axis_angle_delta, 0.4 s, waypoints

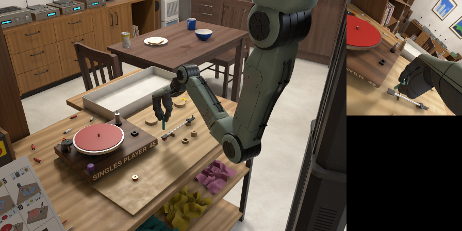R 492 -296 136, 0 0 -100, 89 -45 0, 7, tips 20 40 149, 31 65 150, 8 67 150, -13 51 67. Base. Camera 56 831 869, 28 -81 -52, -94 -33 0

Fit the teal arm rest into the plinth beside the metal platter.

position: 8.6 4.8 1.3; rotation: 0.07 -0.18 -0.98 3.0; gripper: 0.0; thumb: 0.2 1.5 -0.4; index: -0.2 -0.8 -0.3; middle: 0.0 -0.8 -0.4; ring: 0.0 -0.1 0.0
base: 0.0 0.0 0.0
